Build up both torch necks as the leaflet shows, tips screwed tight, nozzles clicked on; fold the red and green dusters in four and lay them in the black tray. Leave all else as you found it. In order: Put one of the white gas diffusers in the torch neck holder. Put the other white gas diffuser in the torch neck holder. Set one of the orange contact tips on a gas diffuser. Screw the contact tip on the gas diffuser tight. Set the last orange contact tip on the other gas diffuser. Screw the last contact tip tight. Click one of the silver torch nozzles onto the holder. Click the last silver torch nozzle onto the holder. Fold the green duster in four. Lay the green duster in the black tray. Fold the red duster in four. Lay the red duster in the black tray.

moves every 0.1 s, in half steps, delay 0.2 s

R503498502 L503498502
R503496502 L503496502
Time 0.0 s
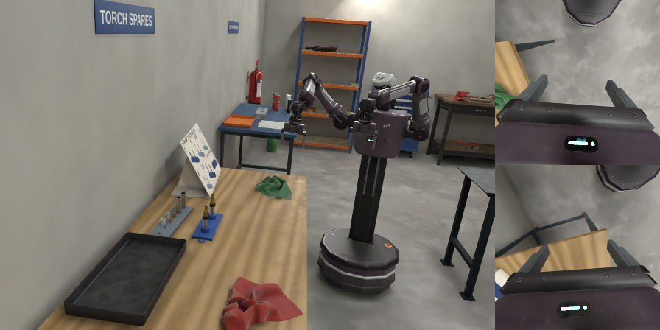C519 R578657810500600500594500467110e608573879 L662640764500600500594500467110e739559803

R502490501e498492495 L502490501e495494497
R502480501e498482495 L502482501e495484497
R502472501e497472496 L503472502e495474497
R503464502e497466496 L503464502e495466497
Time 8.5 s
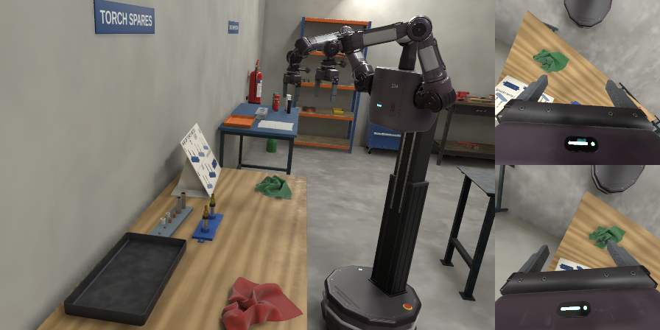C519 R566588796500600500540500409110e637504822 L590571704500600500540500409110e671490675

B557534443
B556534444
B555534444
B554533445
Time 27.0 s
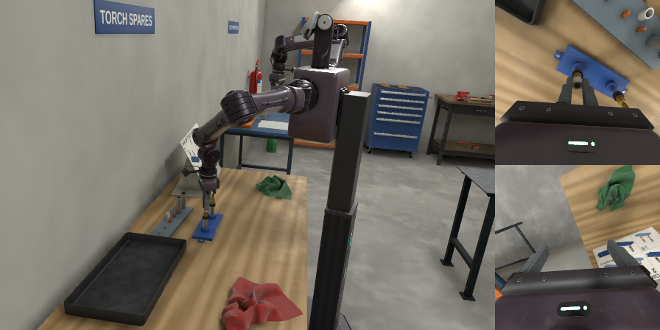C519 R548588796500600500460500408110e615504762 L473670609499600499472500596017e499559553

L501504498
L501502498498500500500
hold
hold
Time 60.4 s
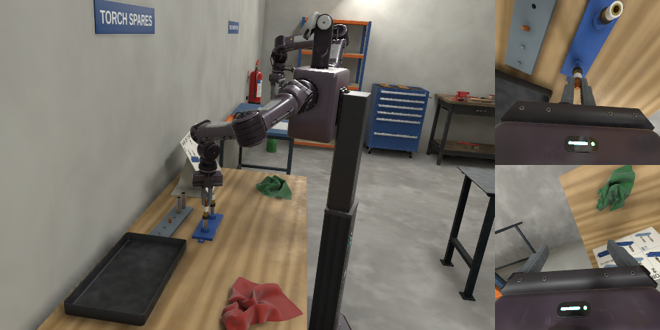C519 R548588796500600500460500408110e615504762 L473665609500600500600500500011e508574548

L504496499500564500508
hold
hold
L502500500500492500500
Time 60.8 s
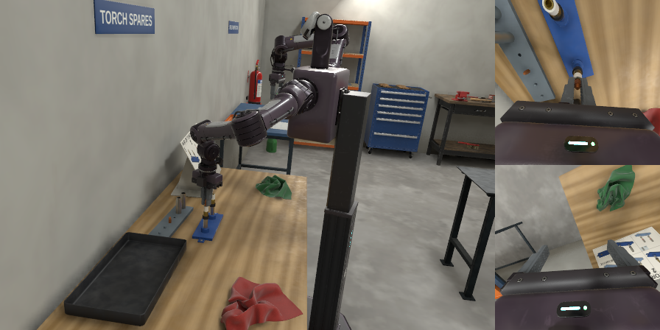C519 R548588796500600500460500408110e615504762 L473665609500600500583500445015e508573548

L500500500500454500500
L500500498500412500500
L501500498500394500500
L502498500500390500500
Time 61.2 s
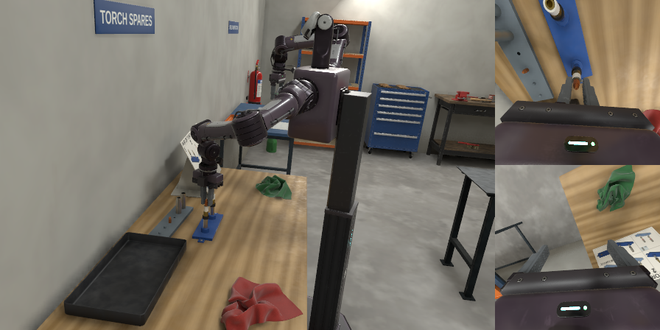C519 R548588796500600500460500408110e614504762 L473665609500600500590500457019e508574548

L502498500500390502500e497498503
L504500499500390500500
L502498500500390500500
L502498500500390500500
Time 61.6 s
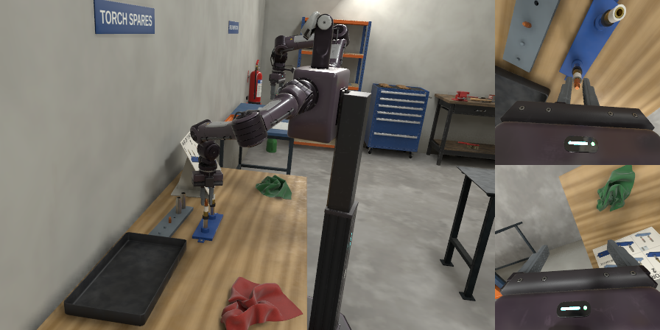C519 R548588796500600500460500408110e615504762 L473665609500600500589500546019e508573548

L501498498500390500500
L501500498500390500500
L502500500500390500500
L502498500500392500500
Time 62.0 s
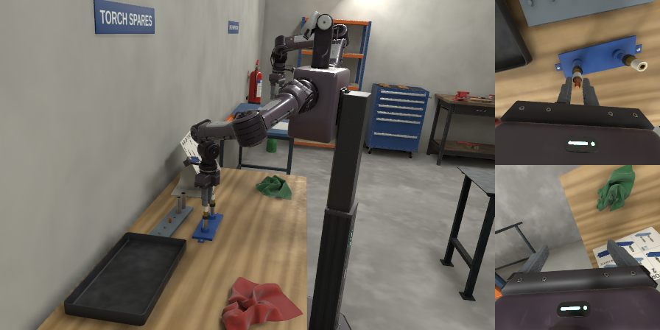C519 R548588796500600500460500408110e615504762 L473665609500600500535500594019e508574548

L502498500500392500500
L502500500500390500500
L502500500500390500500
L501498498500390500500
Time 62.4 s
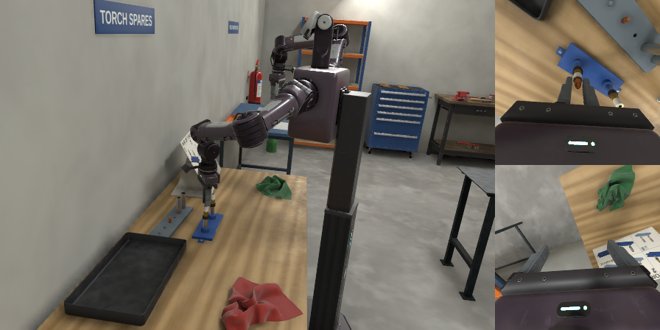C519 R548588796500600500460500408110e615504762 L473665609500600500445500584019e509575548

L504498499500390500500
L502498500500392500500
L502500500500392500500
L502500500500390500500
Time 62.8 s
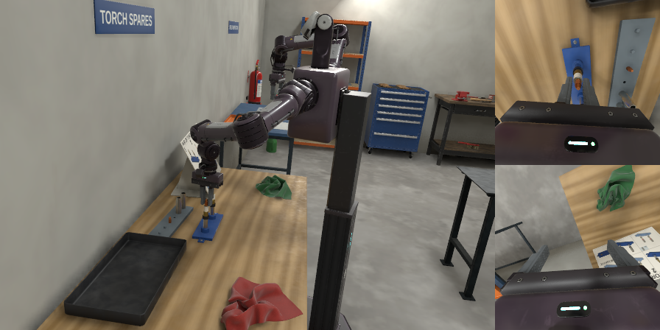C519 R548588796500600500460500408110e615504762 L473665609500600500403500525019e509575548

L502498500500390500500
L501498498500390500500
L501500498500390500500
L502500500500390500500
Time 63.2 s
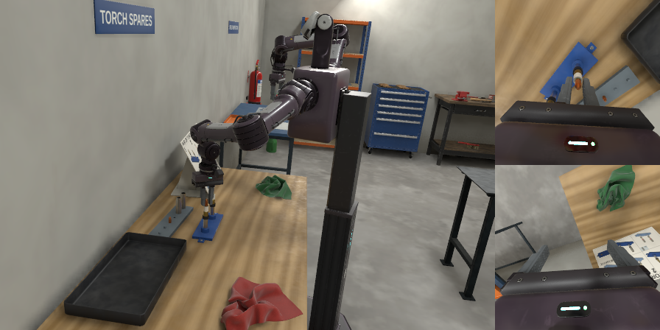C519 R548588796500600500460500408110e615504762 L473665609500600500416500445019e510577549

L502498500500390500500
L502498500500396502500
L502500500502426500500
L502500500502456500500
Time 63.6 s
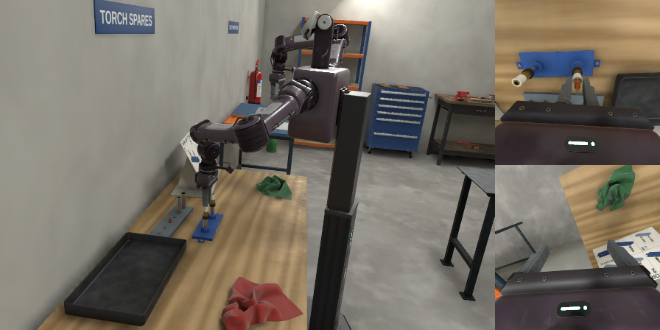C519 R548588796500600500460500408110e615504762 L473665609500600500494500400019e510578549

L502498500500468500500
L502498500500472500500
L502498500500472500500
L502500500500472500500
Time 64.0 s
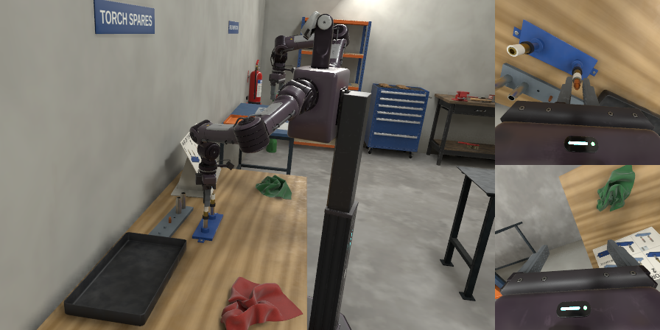C519 R548588796500600500460500408110e615504762 L473665609500600500530500404019e510578549

L502500501500472502500e507522504
L501500498500478500500e515538505
L503500495500488500500
hold
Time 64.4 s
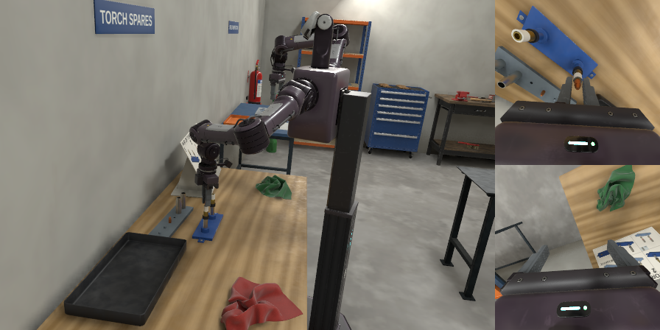C519 R548588796500600500460500408110e615504762 L473665610500600500547500412019e511580549

hold
L502498500500502500481
hold
hold
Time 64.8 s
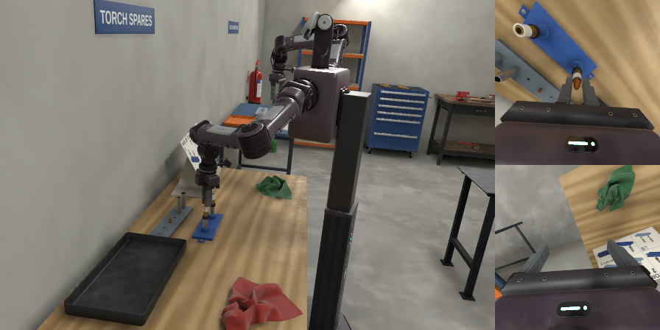C519 R548588796500600500460500408110e615504762 L473665609500600500552500414019e512583549

hold
hold
hold
hold
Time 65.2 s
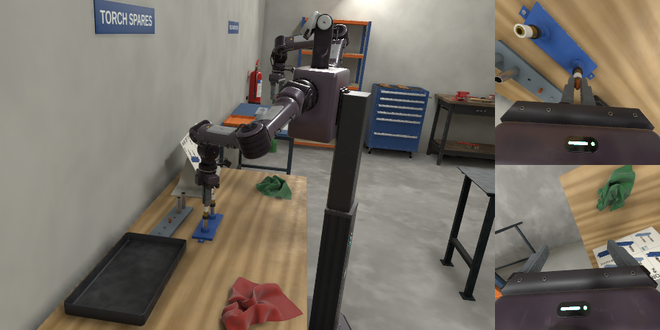C519 R548588796500600500460500408110e615504762 L473665609500600500551500414011e512583549

hold
L503498497500546500500e490484500
L503498497500592500500e481464498
L503498497500608500500
L503498497498610500500
L503498497498610500500
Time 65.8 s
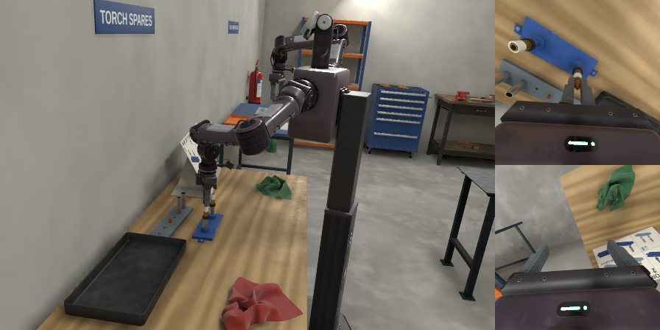C519 R548588796500600500460500408110e615504762 L473665609500600500520500402011e511579548

L504498499500610500500
L504498499500610500500
L504498499500610500500
L504498499500610500500
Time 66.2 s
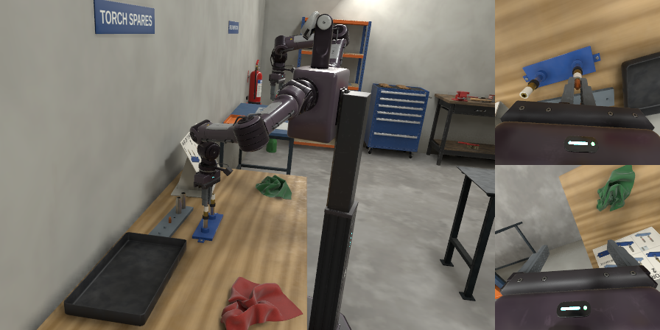C519 R548588796500600500460500408110e615504762 L473665609500600500441500420011e510577548

L504498499498610500500
L504498499500610500500
L504498499500610500500
L504498499500610500500
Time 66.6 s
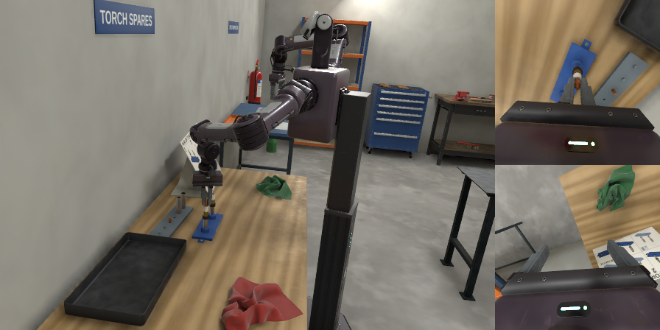C519 R548588796500600500460500408110e615504762 L473665609500600500400500490011e509576548

L504498499500610500500
L504498499500610500500
L506498499500610500500
L506498499500610500500
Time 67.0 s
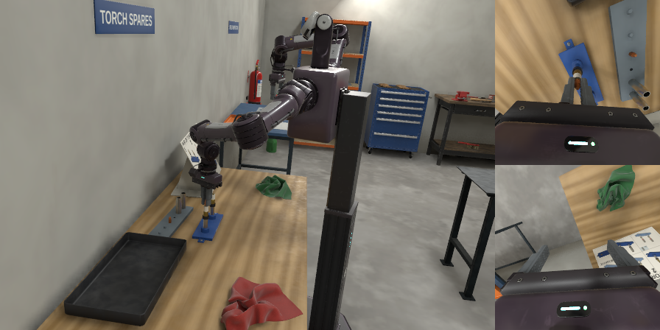C519 R548588796500600500460500408110e615504762 L473665609500600500434500575011e509575548

L506498499500610500500
L506498499500608500500
L506498499500610500500
L506498499500610500500
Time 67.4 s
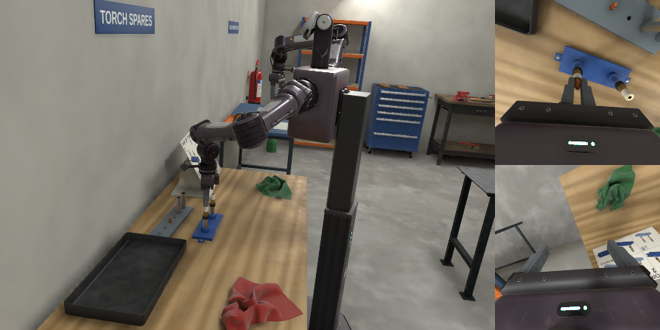C519 R548588796500600500460500408110e615504762 L473665609500600500500500600011e509575548

L506498499500610500500
L505498497500610500500
L505498497500610500500
L505498497500608500500
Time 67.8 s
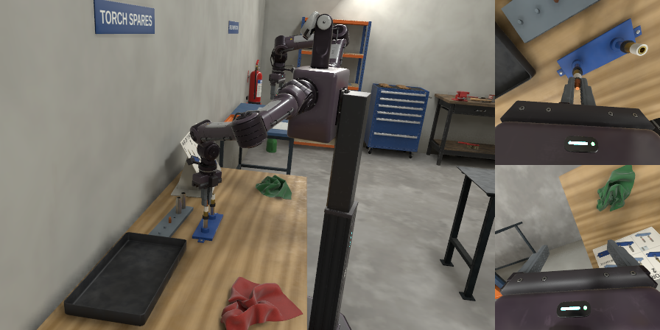C519 R548588796500600500460500408110e615504762 L473665609500600500574500567011e509574549

L505498497500608500500
L503498497500610500500
L503498497500602500510
L503498497500564500508
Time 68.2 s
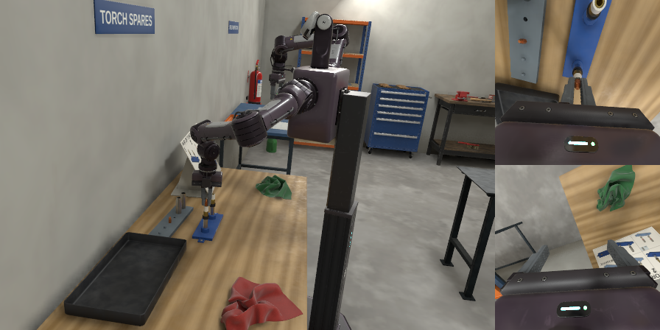C519 R548588796500600500460500408110e615504762 L473665609500600500600500490011e508574548

hold
hold
hold
hold
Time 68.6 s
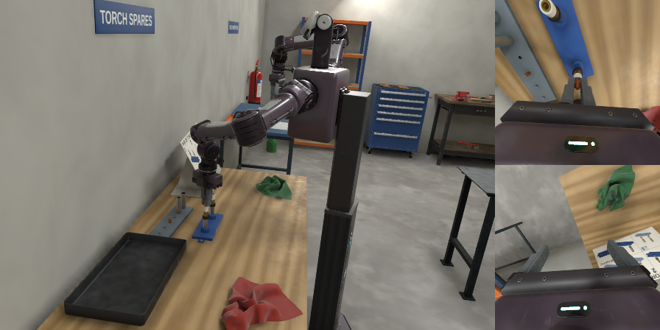C519 R548588796500600500460500408110e615504762 L473665609500600500583500444011e508573548

L502500500500492502500
L500500500500454500500
L500498500500412500500e495500503
L502498500500394500500
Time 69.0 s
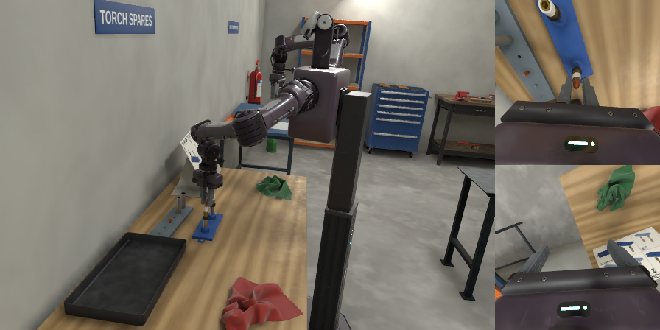C519 R548588796500600500460500408110e614504762 L474665609500600500587500450019e508573548

L502498500500392500500
L504500499500390500500
L502500500500390500500
L502498500500390500500
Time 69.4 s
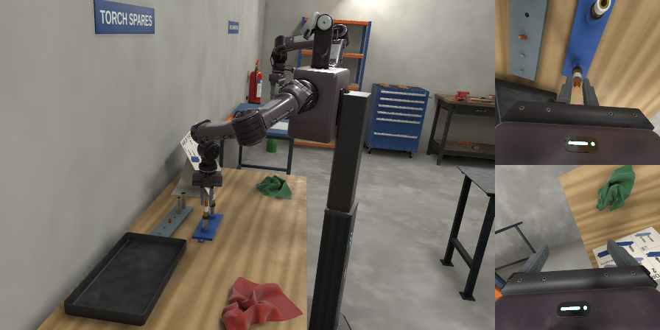C519 R548588796500600500460500408110e615504762 L473665609500600500599500516019e508573548

L501498498500390500500
L501500498500390502500
L502500500500390502500
L502498500500392500500
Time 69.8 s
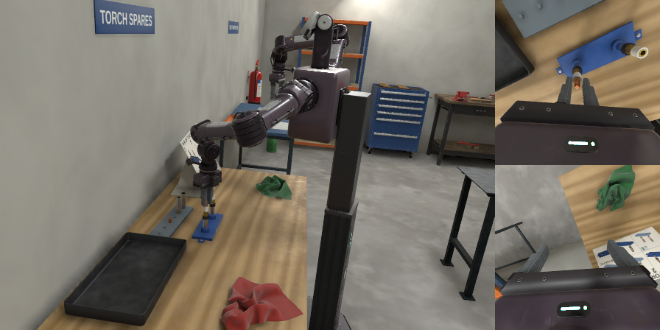C519 R548588796500600500460500408110e615504762 L473665609500600500544500590019e508574548

L502498500500392500500
L502498500500390500500
L502500500502390500500
L501500498502390500500
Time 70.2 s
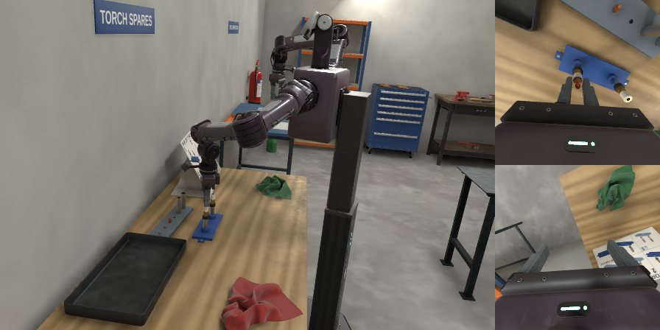C519 R548588796500600500460500408110e615504762 L473665609499600500474500597019e509575548

L501498498500390500500
L504498499500390500500
L502500500500390500500
L502500500500390500500
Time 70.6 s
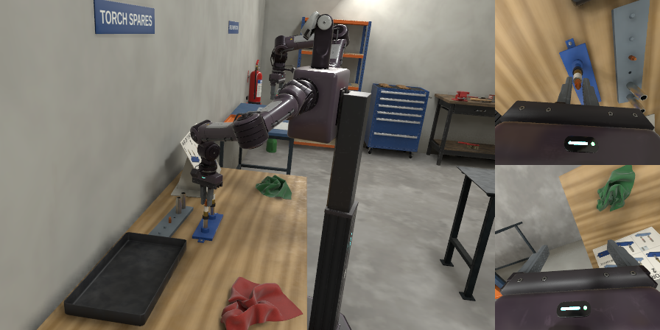C519 R548588796500600500460500408110e615504762 L473665609500600500411500545019e509575548

L502500500500390500500
L502498500500392500500
L502498500502390500500
L501498498502390500500
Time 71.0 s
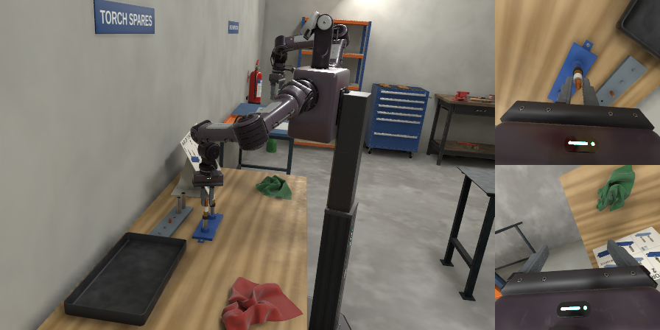C519 R548588796500600500460500408110e615504762 L473665609500600500407499464019e509576548

L501500498500390500500
L502500500500390500500
L502498500500396500500
L504498499500426500500
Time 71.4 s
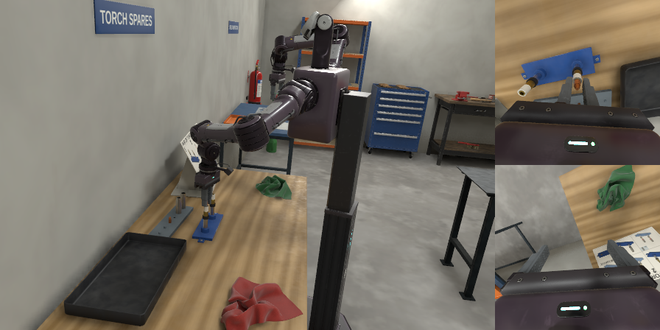C519 R548588796500600500460500408110e615504762 L473665609500600500464500407019e510577548

L502500500500456500500
L502498500500468500500
L502498500502472500500e498496500
L502500500502472500500
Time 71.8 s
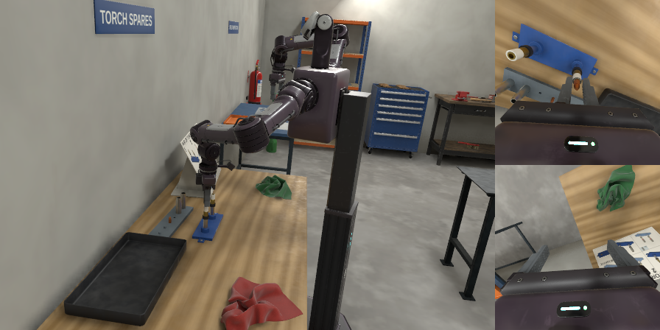C519 R548588796500600500460500408110e615504762 L473665609500600500524500403019e510579549

L500500500500472500500
L502498501500474500500e508530506
L502498500500478502500e520544506
L505500495500488500500
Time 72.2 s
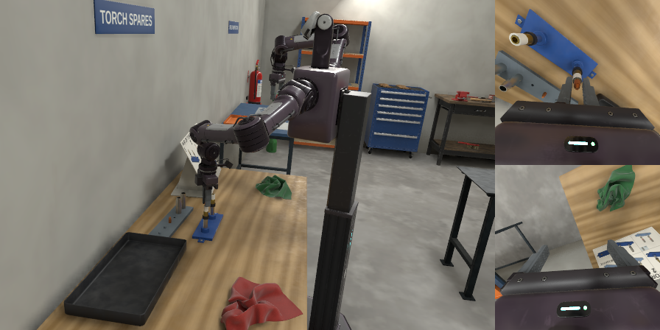C519 R548588796500600500460500408110e615504762 L473665609500600500542500409019e510578549

L503500495
hold
L500500500500500500481
hold
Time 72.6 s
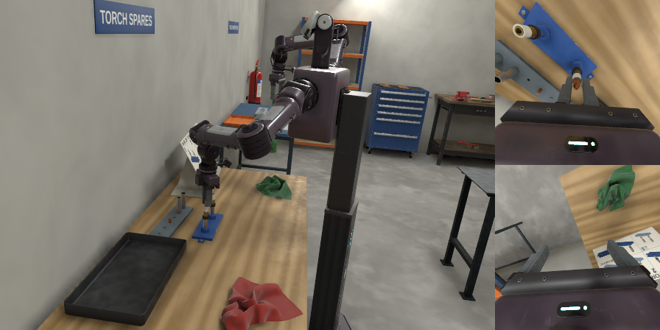C519 R548588796500600500460500408110e615504762 L473665609500600500552500414019e513583549

hold
hold
L503498497
hold
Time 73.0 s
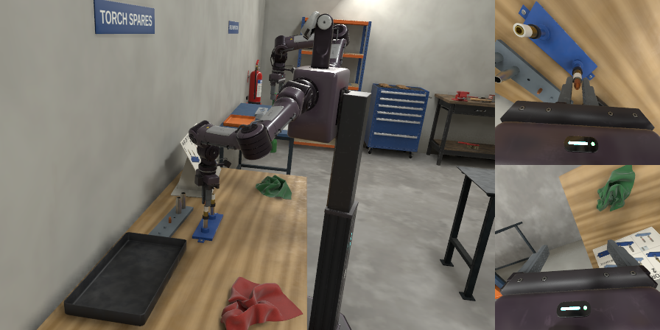C519 R548588796500600500460500408110e614504762 L473665609500600500552500414012e513583549

hold
hold
L504498499498546500500e485480499
L504498499498590500500e478460495
L504498499500604500500
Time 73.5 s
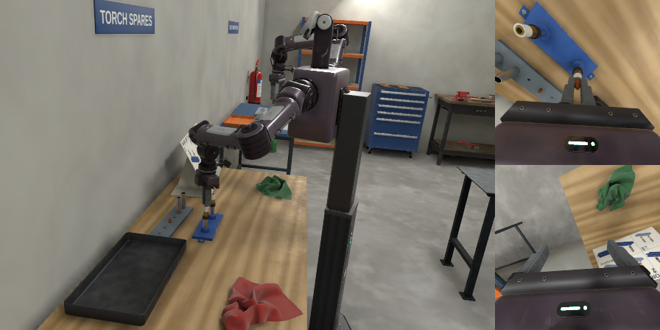C519 R548588796500600500460500408110e615504762 L473665609500600500539500408011e512581549

L503498497500606500500
L503498497500606500500
L504498499500606500500
L504498499500606500500
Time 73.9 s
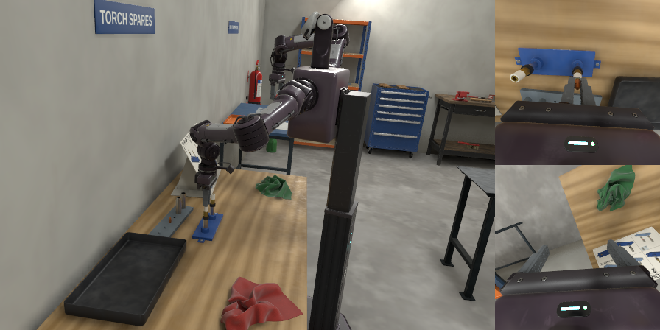C519 R548588796500600500460500408110e615504762 L473665609500600500462500408011e510577548

L504498499500606500500
L504498499500606500500
L504498499500606500500
L504498499500606500500
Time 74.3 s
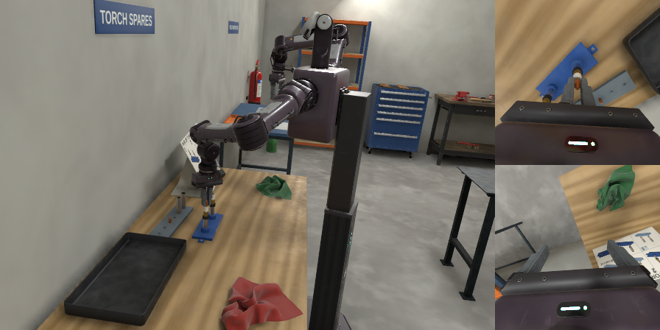C519 R548588796500600500460500408110e615504762 L473665609500600500411500455011e510577548

L504498499500606500500
L504498499500606500500
L504498499500606500500
L504498499500606500500
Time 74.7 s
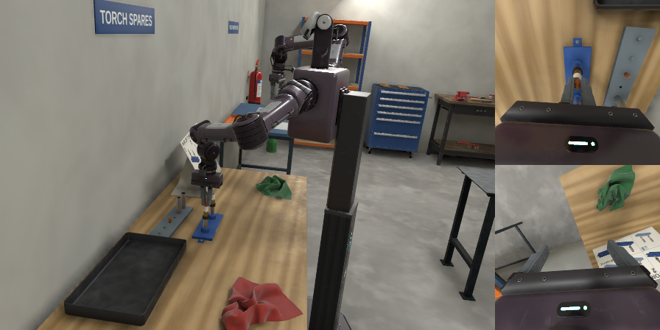C519 R548588796500600500460500408110e615504762 L473665609500600500406500533011e509576548

L504498499500606502500
L504498499500598502500
L503498497498586500500
L501498498500578500500
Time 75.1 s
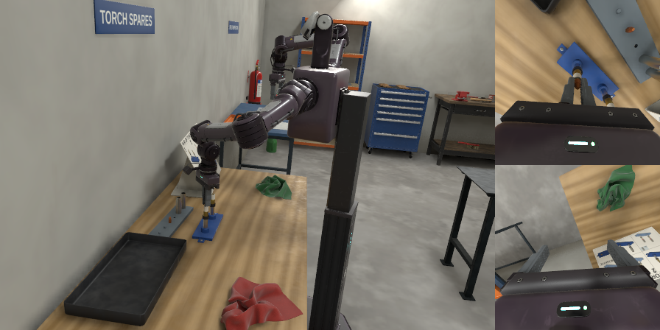C519 R548588796500600500460500408110e615504762 L473665609500600500465500594011e509575548

L501498498500572500500
L501498498500564500500
L501498498500554500500
L501498498500532500500
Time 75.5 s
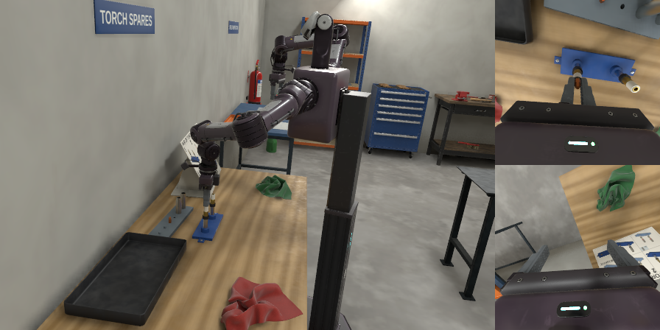C519 R548588796500600500460500408110e615504762 L473665609500600500513500599011e509575548

hold
hold
L502498500500500502513
hold
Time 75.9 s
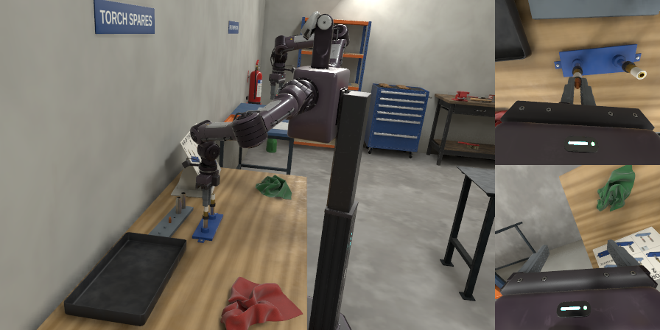C519 R548588796500600500460500408110e615504762 L473665609500600500532500595011e509575548

L502498500500500500500
hold
hold
hold
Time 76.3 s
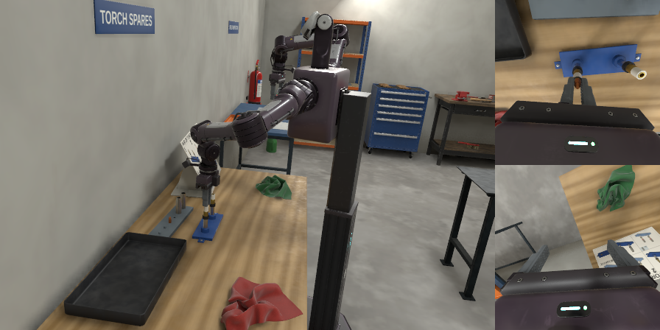C519 R548588796500600500460500408110e615504762 L473665609500600500532500595019e509575548

L501496498
L501480498
L498464500500498500500
L485460506500484500500e487496507
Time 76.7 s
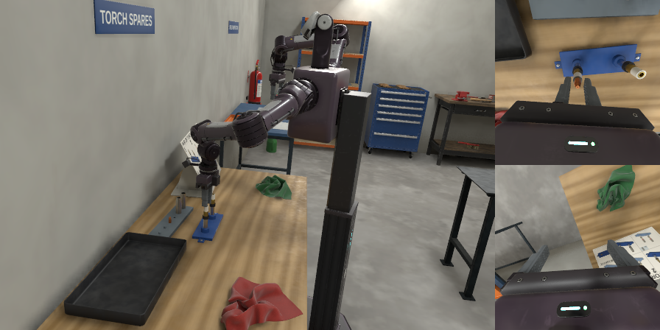C519 R548588796500600500460500408110e615504762 L473665609500600500532500595024e509574548

L470468511500468500500e477502516
L453492517500454500500e466512529
L443516520500444500500e459516536
L441528520500442500500e458518541
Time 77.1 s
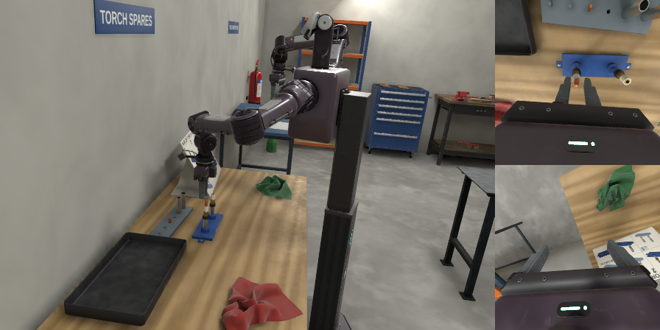C519 R548588796500600500460500408110e615504762 L468657611500600500516500599024e506573549

L439530521500442500500e457512543
L441530520500442500500e457508545
L441528520500440502500e462512546
L441530520500440502500
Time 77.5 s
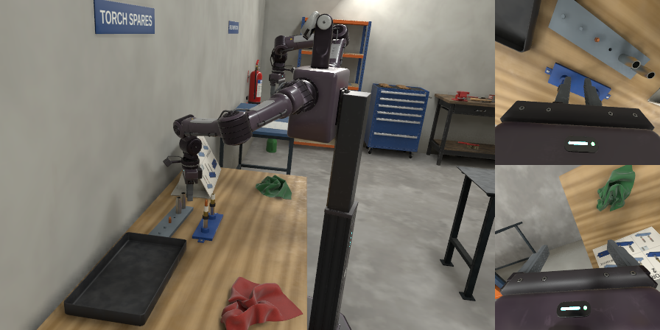C519 R548588796500600500460500408110e615504762 L455664616501600500472500596024e498576558

L445532519500442502500
L451538518500448502500
L460544514500458500500
L475544508500476500500
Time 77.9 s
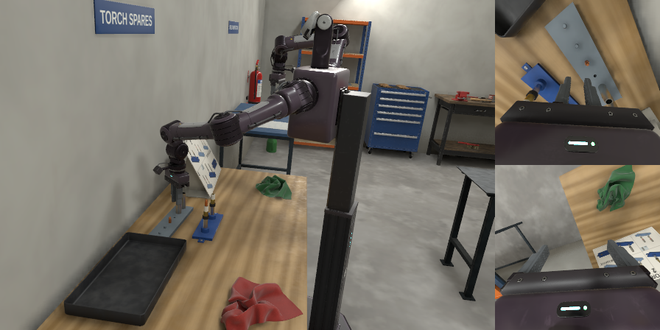C519 R548588796500600500460500408110e615504762 L442671620500600500433500574024e491580568

L488538503
L498522499
hold
L504500499
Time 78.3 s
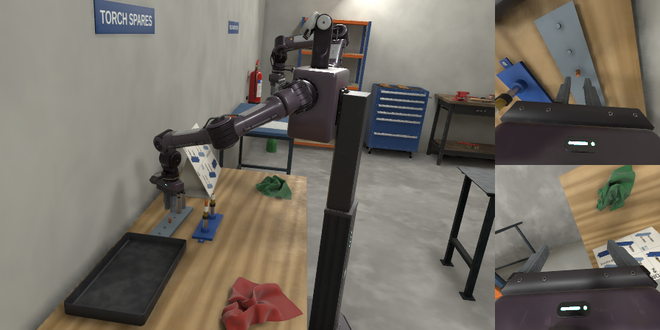C519 R548588796500600500460500408110e615504762 L436680622500600500422500563024e488585576

hold
hold
hold
L502512500
